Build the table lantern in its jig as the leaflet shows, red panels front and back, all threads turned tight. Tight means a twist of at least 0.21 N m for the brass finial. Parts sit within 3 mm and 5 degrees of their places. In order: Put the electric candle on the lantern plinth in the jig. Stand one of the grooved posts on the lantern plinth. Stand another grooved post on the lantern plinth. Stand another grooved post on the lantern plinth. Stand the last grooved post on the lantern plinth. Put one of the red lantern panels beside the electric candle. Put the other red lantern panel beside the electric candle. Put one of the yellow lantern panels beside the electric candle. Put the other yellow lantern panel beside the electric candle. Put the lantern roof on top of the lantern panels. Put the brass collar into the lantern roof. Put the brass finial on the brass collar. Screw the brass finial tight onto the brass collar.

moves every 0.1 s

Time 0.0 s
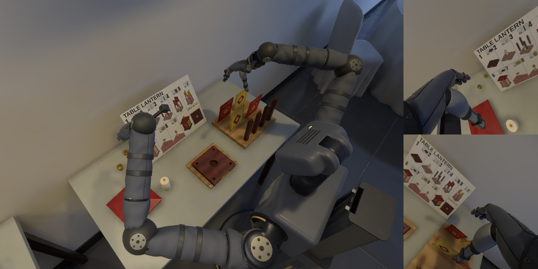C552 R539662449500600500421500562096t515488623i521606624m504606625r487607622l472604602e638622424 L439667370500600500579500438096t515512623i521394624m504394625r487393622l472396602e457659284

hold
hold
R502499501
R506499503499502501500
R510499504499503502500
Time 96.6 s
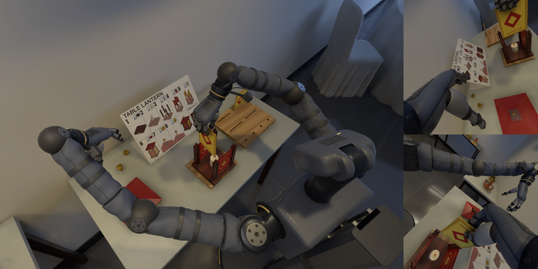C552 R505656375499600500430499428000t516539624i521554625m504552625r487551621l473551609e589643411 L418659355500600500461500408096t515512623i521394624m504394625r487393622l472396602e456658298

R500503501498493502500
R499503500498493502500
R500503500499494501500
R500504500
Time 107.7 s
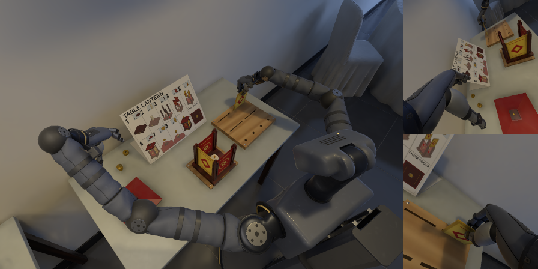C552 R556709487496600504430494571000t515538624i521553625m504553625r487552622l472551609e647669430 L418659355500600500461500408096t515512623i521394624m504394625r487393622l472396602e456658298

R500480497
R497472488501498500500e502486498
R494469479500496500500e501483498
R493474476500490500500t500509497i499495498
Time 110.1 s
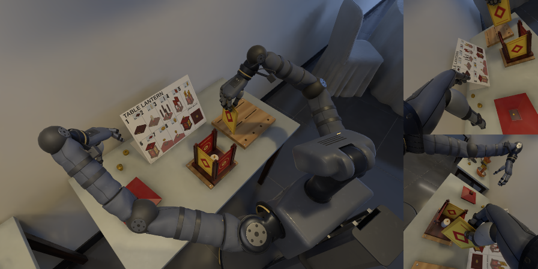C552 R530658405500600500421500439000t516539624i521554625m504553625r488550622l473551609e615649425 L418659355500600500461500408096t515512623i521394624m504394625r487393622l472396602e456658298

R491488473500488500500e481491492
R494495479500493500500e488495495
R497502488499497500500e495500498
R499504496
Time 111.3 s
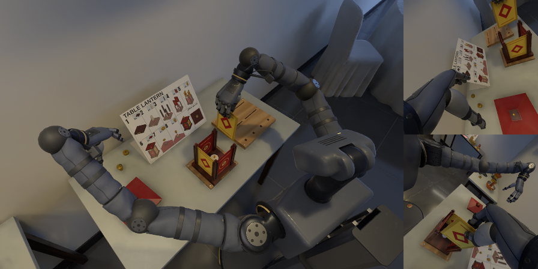C552 R526657396498600497435497424000t515538624i521554625m505552625r488550621l473551609e608649423 L418659355500600500461500408096t515512623i521394624m504394625r487393622l472396602e456658298

R500504499
R500504499
R500505500
R500505500
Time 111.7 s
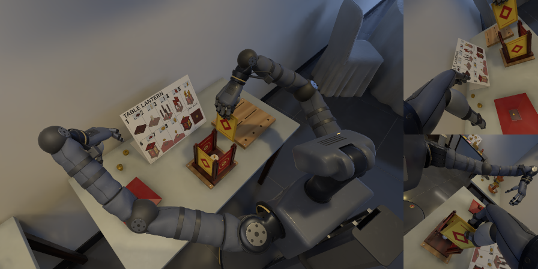C552 R526659396498600496438496422000t515538624i521554625m505552625r488550621l473551609e608651424 L418659355500600500461500408096t515512623i521394624m504394625r487393622l472396602e456658298

R500505500500499500500
R500505500
R501505500
R501504500
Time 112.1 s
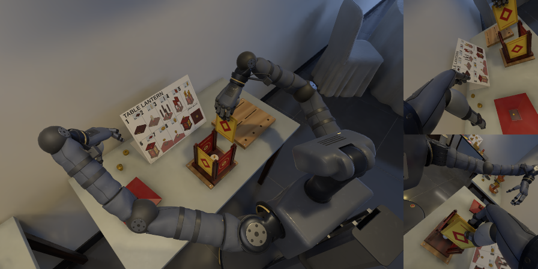C552 R526661396498600496439496421000t515538624i521554625m505552625r488550621l473551609e608652424 L418659355500600500461500408096t515512623i521394624m504394625r487393622l472396602e456658298

hold
R500501500
hold
hold
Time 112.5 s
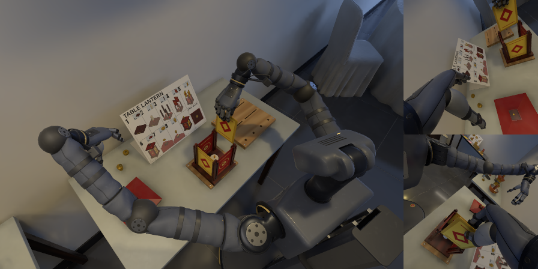C552 R526662396498600496439496421000t515538624i521554625m505552625r488550621l473551609e608653425 L418659355500600500461500408096t515512623i521394624m504394625r487393622l472396602e456658298

hold
R500501500
R500504500499501500500
R500505500
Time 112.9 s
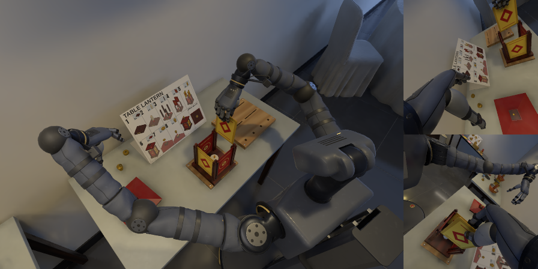C552 R526663396498600495438495422000t515538624i521554625m505552625r488550621l473551609e608654425 L418659355500600500461500408096t515512623i521394624m504394625r487393622l472396602e456658298

R501505500
R501505499
R500505500
hold
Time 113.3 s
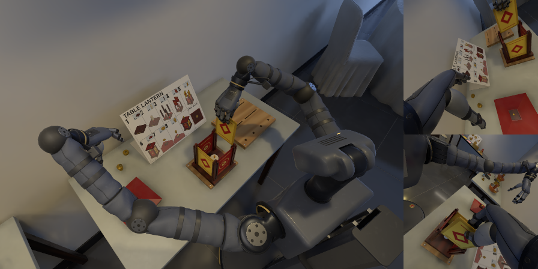C552 R526666396498600495438495422000t515538624i521554625m505552625r488550621l473551609e609655425 L418659355500600500461500408096t515512623i521394624m504394625r487393622l472396602e456658298

hold
hold
R501506499
R501512499
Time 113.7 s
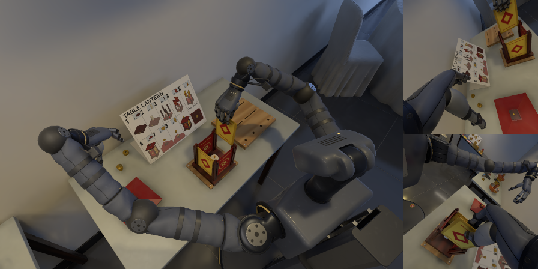C552 R526667396498600495438495422000t515538624i521554625m505552625r488550621l473551609e609656426 L418659355500600500461500408096t515512623i521394624m504394625r487393622l472396602e456658298

R500517500501499500500e504506503
R500518500
R501522499
R501525500
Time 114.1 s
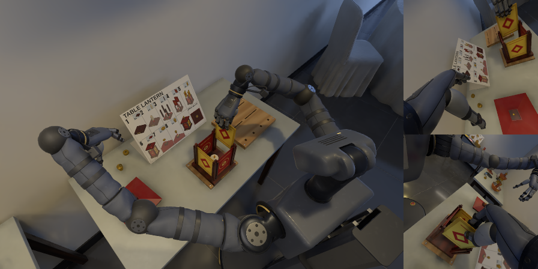C552 R526675396498600496439496421000t515538624i521554625m505552625r488550621l473551609e611660427 L418659355500600500461500408096t515512623i521394624m504394625r487393622l472396602e456658298

R500527500
R500528500
R500529500e506514503
R500529500e507514503
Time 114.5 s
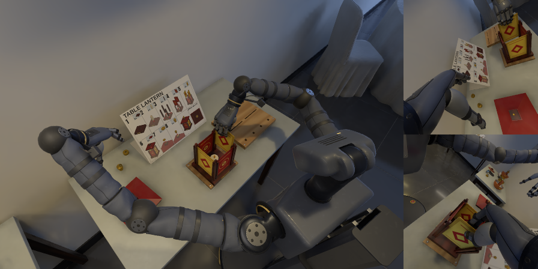C552 R526689396498600496438496421000t515538624i521554625m505552625r488550621l473551609e613667429 L418659355500600500461500408096t515512623i521394624m504394625r487393622l472396602e456658298

R501528500e504513502
R501527500
R500521500
R500515500
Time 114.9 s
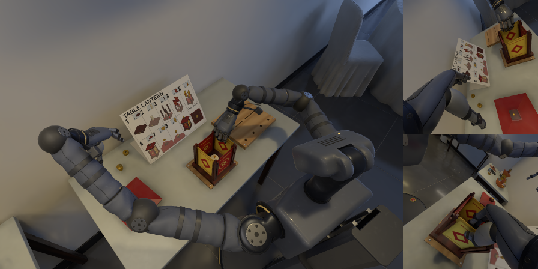C552 R526699396498600496439496421000t515538624i521554625m505552625r488550621l473551609e615673429 L418659355500600500461500408096t515512623i521394624m504394625r487393622l472396602e456658298

R500511500
R500507500
R500506500
R501506499
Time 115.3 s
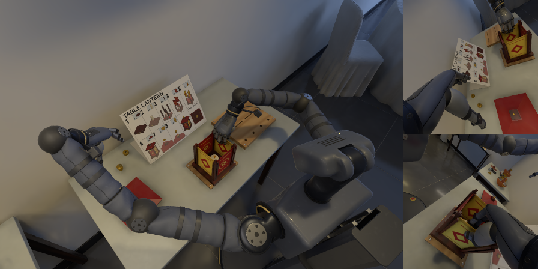C552 R526703396498600496438496421000t515538624i521554625m505552625r488550621l473551609e615675430 L418659355500600500461500408096t515512623i521394624m504394625r487393622l472396602e456658298

hold
R500501500
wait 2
Rt499506498i500497499m500499499
R500501500t500502500i500499500m500499500
Rt500499500i500501500m500501500r500501500l500501500
Rt500498500i500502500m500502500r500503500l500503500
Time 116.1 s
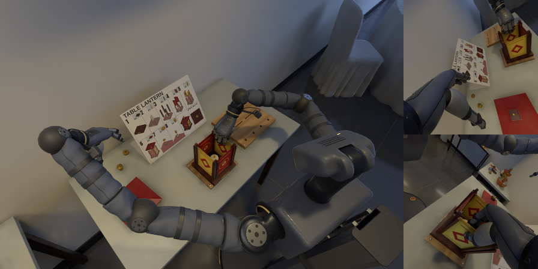C552 R526704396498600496439496421002t515537625i521555626m505553625r488551621l473551609e615675430 L418659355500600500461500408096t515512623i521394624m504394625r487393622l472396602e456658298

Rt500497500i500503500m500504500r500504500l500504500
Rt500496500i500504500m500505500r500505500l500505500
Rt500494500i500508500m500510500r500511500l500509500
Rr500508500
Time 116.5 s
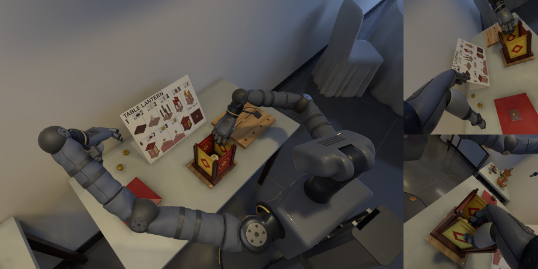C552 R526704396498600496439496421015t515531624i521561625m505561625r488560621l473559609e615676430 L418659355500600500461500408096t515512623i521394624m504394625r487393622l472396602e456658298

Rr500507500l500508500
Rl500506500
R501496500 L501504499t500493501i500507501m500508500r500508500l500505503
R501488501 L501512497500502500500t500489501i500512501m500512500r500512500l500509505
